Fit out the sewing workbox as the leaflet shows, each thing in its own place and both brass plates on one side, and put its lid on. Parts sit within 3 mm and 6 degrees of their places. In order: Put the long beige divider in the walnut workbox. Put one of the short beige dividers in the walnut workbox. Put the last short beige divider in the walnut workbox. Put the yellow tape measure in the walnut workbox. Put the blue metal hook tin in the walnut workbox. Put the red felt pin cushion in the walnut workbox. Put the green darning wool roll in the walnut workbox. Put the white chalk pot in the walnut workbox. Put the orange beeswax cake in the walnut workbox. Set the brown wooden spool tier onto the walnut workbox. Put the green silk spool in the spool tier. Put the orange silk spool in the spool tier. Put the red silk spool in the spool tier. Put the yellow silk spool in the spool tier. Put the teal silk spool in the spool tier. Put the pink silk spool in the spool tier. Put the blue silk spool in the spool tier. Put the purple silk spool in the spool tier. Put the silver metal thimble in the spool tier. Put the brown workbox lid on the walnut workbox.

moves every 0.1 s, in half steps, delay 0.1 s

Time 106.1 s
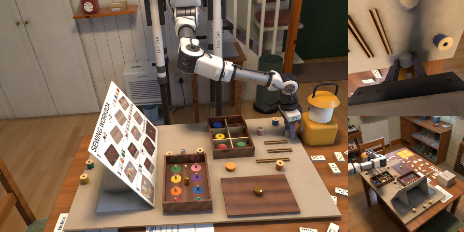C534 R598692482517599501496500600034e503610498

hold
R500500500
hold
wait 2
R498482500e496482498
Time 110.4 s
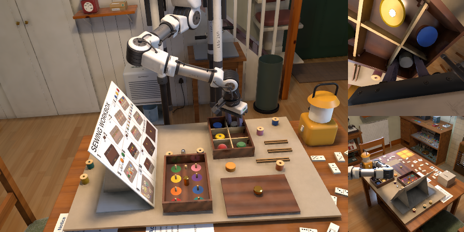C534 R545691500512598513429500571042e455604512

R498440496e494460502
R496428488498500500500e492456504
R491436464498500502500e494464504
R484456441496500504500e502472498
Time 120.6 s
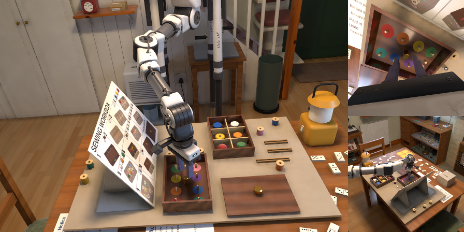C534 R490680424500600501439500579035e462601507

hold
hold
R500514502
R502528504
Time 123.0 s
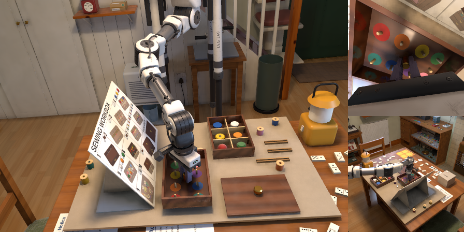C534 R491685425500600500439500579017e462604508

R531446543
R544464556
R554476566
R561490578e475476517
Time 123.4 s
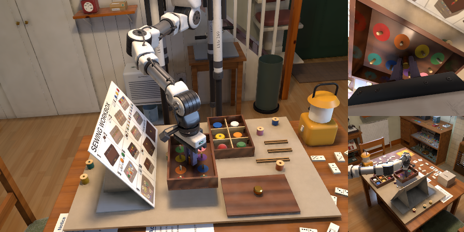C534 R496674432500600500439500579017e456595511

R565496584e479476515
R567498586502498500500e486482512
R567498586e492484508
R567498586e496486504
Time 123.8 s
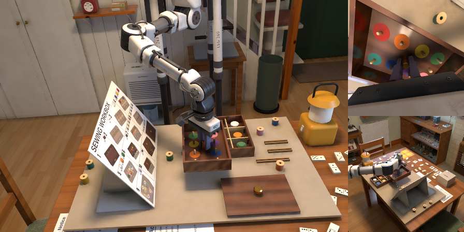C534 R511673450500600500439500579017e452591514

R567498588e500490500
R569500586500498498500e506492496
R567506584e512496490
R559512576e516500489
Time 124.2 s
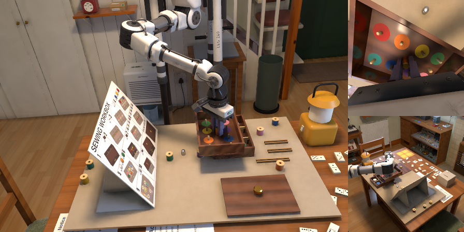C534 R525673468500600500438500579017e452588514

R550518564e518506487
R535520545
R519520527
R508510512
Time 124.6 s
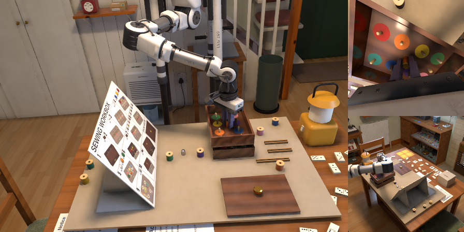C534 R535676481500600500438500578017e455589512

R504502504
hold
hold
hold
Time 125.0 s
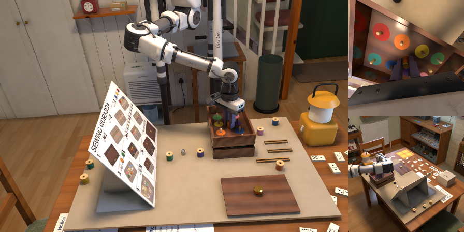C534 R536678483500600500438500578017e456590511

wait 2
R500506500
R500514500
R500518500
R500514500
hold
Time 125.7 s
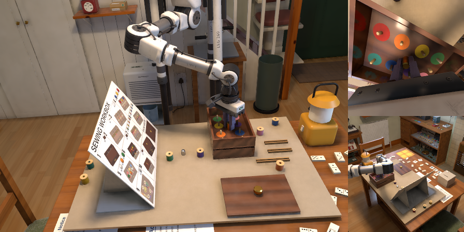C534 R536681483500600500438500578017e456592511

hold
R500502500500500500514
hold
hold
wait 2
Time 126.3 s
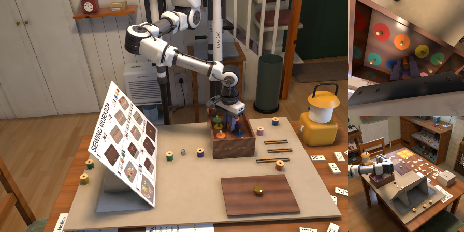C534 R536681483500600500438500578023e456593511

hold
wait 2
R500482500
R498462500500500500513e494472506
R494444498
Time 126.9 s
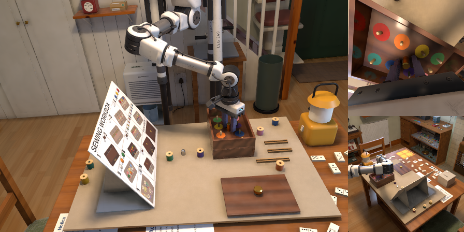C534 R536680483500600500438500578031e456592511

R486442494
R458452485500498500500
R429468474500496500500e453478536
R405482465500496500500e444484544
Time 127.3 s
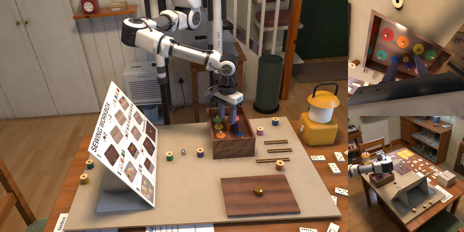C534 R532669481500600500437500578044e452586514

R395494458500494500500e444494548
R391500458500494500500e448502546
R391500458500492500500e456500545
R393504458500492500500e463504539
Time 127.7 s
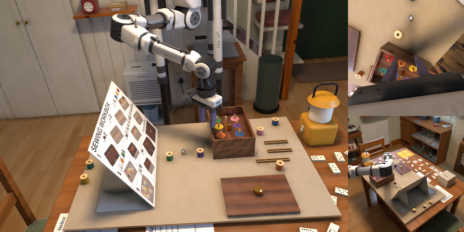C534 R512667473500600500434500575044e441584524

R395510458500494502500e469510533
R399524461500494502500e473518529
R407540465500494500500e479526521
R423554471500494500500
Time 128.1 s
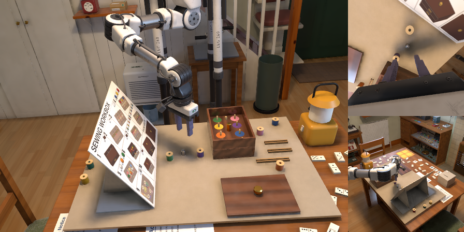C534 R490669465500600500431500572044e434586531

R441558476
R462552485498498502500
R478536491
R490518498
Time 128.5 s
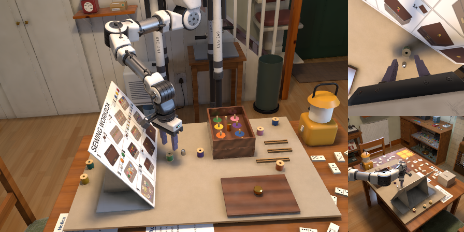C534 R477679460500600501429500570044e432593533

R496506498
hold
hold
R502510500
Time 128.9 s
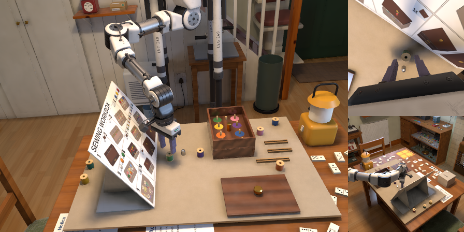C534 R475683460500600500428500570044e432595533

R502522500e502506498
R502534500e504512492
R502538500
R502532500
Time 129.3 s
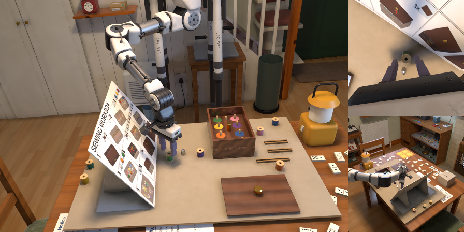C534 R475687460500600500428500570044e432596532

R502524502
R500512500
hold
hold
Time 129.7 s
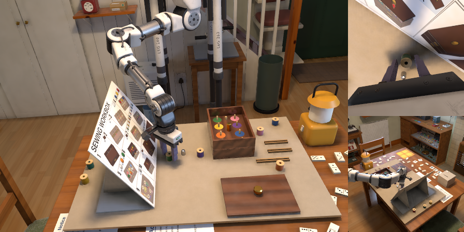C534 R476692460500600500428500570044e433600532

R500500502500500500495
hold
hold
hold
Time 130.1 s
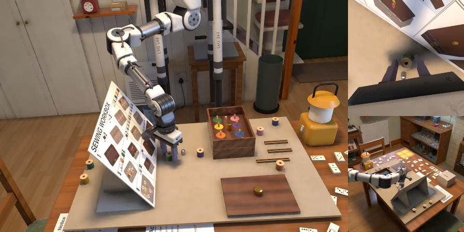C534 R476692460500600500428500570040e433600532

R500500500500500500495
hold
R500500500500500500495
hold
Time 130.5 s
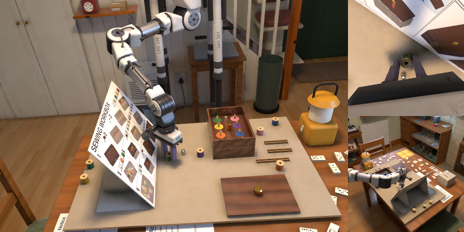C534 R476692460500600500428500570029e433600532

R500500500500500500495
hold
R500500500500500500495
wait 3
R500482500
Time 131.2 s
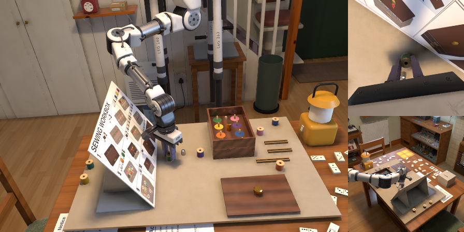C534 R476692460500600500428500570026e433600532

R500462500
R504434502500496500500e494460508
R510416506500494500500e494448510
R518414515502492500500e494448512
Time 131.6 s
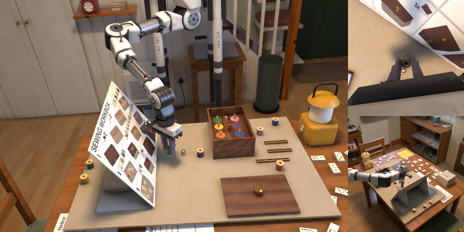C534 R476682460500600500427500569026e432596533

R525424521502492500500e496456512
R533438529500492500500e498462510
R543452535500494500500e498468510
R553470544500492500500e500476504
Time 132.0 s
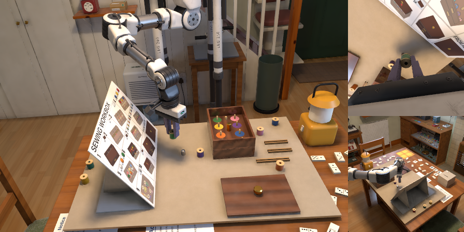C534 R482667465499600499424500564026e431586535

R564484552502492500500e504484498
R574494561502492498500e506486494
R582498567500490498500
R584500571500488500500
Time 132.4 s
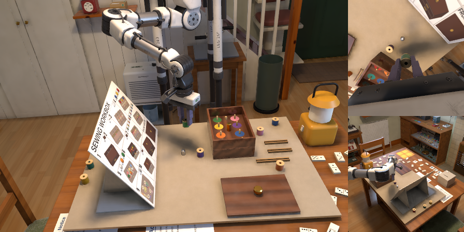C534 R494664475500600500421500561026e432581535

R586500571500488500500e521494475
R586502571502490500500e529494467
R584504569502490500500e531496463
R576508565500492500500e533500463
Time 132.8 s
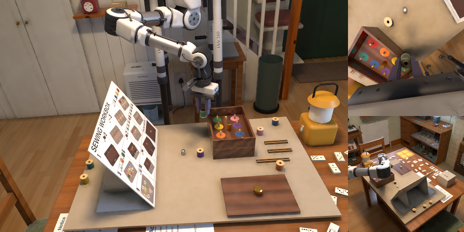C534 R514665491499600500416500553026e436580530

R564510556500494498500
R547514540
R529516523
R514510510
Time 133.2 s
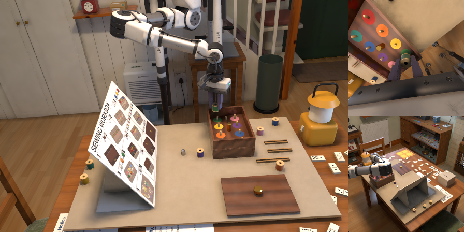C534 R526667501500600500414500550026e442581523

hold
R500500500
hold
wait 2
R500502500
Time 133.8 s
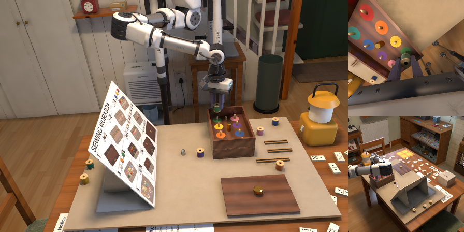C534 R527668502500600500414500550026e443582522

R500506500500498500500
R500510500
R500512500
R500512500
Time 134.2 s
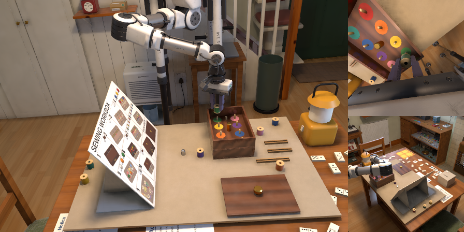C534 R527669502500600500413500550026e443583522

R500512500
R500512500
R498512500
R498512500
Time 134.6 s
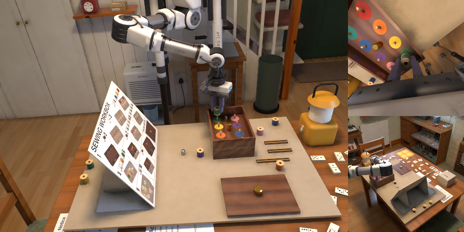C534 R527672502500600500413500550026e444584521

R500512500
R500512500
R500512498
R500512498
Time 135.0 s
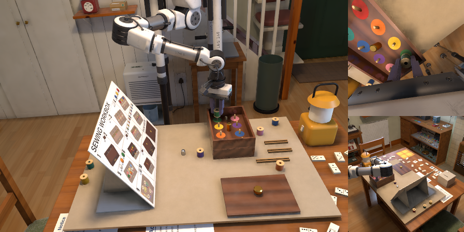C534 R527674502500600500413500550026e444586521

R500512500
R500512500
R500512500
R500512500
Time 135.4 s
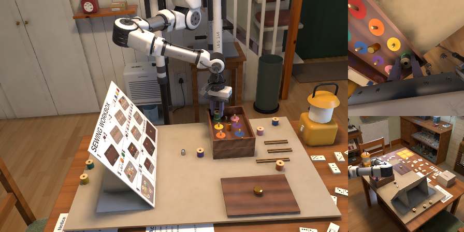C534 R527677502500600500413500550026e444588521

R500512500e504500496
R500510500
R500508500
R500506500
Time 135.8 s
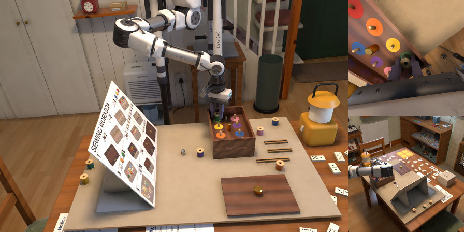C534 R527679502500600500413500550026e444588520

hold
R500498500
hold
hold
hold
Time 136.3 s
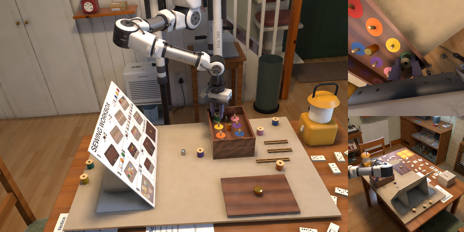C534 R527679502500600500413500550026e444588520

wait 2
R500498500500500500514
R500496500500498500509
hold
R500500500
hold
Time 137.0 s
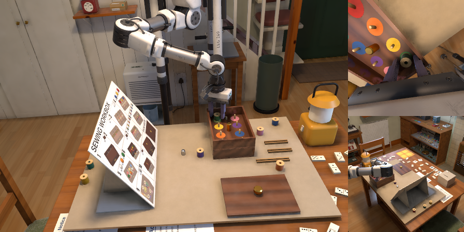C534 R527679502500600500413500549036e444588520

hold
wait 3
R500482500
R500462498500500500510
R504448492
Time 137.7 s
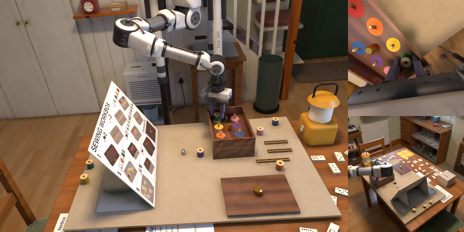C534 R527678502500600500413500549035e444588520

R515448478
R534460453
R552476430e556494456
R565490414e572504446
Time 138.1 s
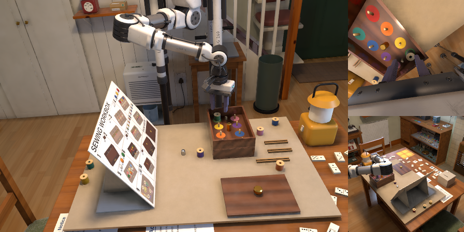C534 R530668497500600500413500549045e446583519

R567496408e578512447
R569500406e580518451
R569500406e582520455
R569500406e585520459
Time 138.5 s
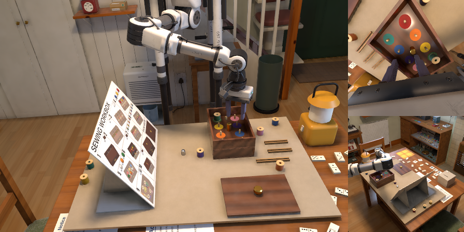C534 R544666478500600500413500549045e462585508

R567502406e589520463
R567506406e593524467
R567512408e599530471
R565526412e601534477
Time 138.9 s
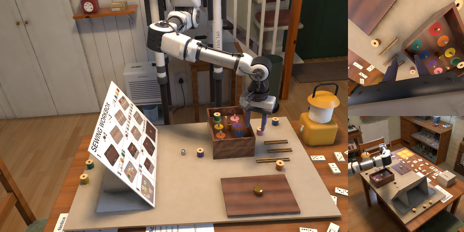C534 R556666461500600501413500549045e480590501

R557542420e599538483
R546556434
R536562447
R523554465
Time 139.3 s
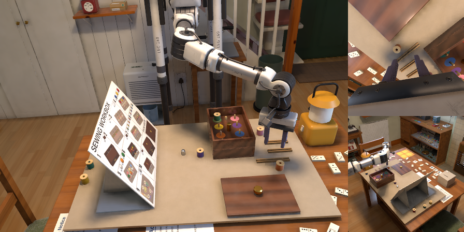C534 R570674443500600501413500549045e501598497

R513538478
R506520488
hold
hold
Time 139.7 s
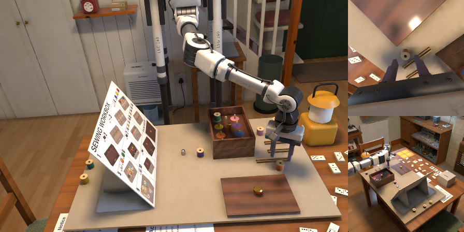C534 R574682437500600500413500549045e509604498

hold
R500512500
R500524500
R502536500
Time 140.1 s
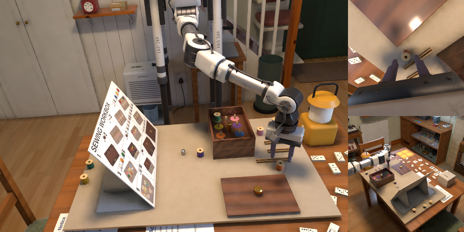C534 R574684437500600500413500549045e510605498

R502540500
R502536502
R500524500500502502500
R500512500
